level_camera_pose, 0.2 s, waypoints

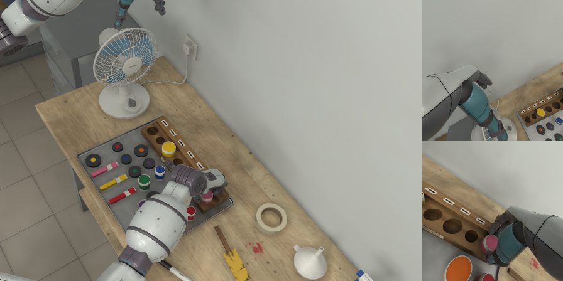R 138 1301 755, 0 100 0, 81 0 59, 48, tips 22 24 154, 34 93 155, 9 91 154. L -116 790 1045, 0 100 0, -80 0 -60, 119, tips 21 14 152, 30 -130 154, 6 -130 154. Base. Camera 1371, 9 79 60, 99 -12 0
R534825439500600500581500559048t500500500i500500500m500500500 L471697511500600500420500440119t500500500i500500500m500500500 B500500500

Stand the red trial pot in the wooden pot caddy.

R534821438500600500582500557046t500501500i500499500m500499500
